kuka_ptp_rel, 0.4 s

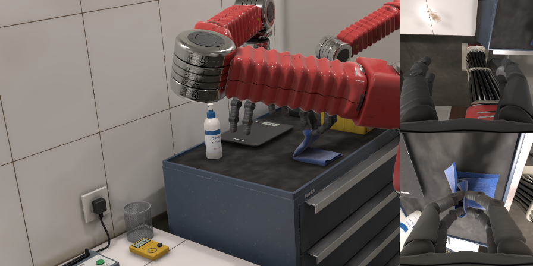R joints 107 48 -116 120 -102 68 74, 477 -204 85, 25 0 -97, -97 0 -25, 0, tips 18 -10 147, 18 5 146, -18 7 145, -18 -10 147. L joints 109 45 -89 119 -73 96 -15, 398 165 234, 0 0 -100, 0 -100 0, 126, tips 18 74 147, 18 -74 147, -18 -74 147, -18 74 147. Torso joints 539. Camera -348 1178 629, 64 -70 -32, -75 -65 -8

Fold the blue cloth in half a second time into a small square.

R: PTP_REL {A1 -3.91, A2 -10.97, A3 3.67, A4 -27.96, A5 22.51, A6 11.37, A7 -20.35}
R: GRIP(0.5)
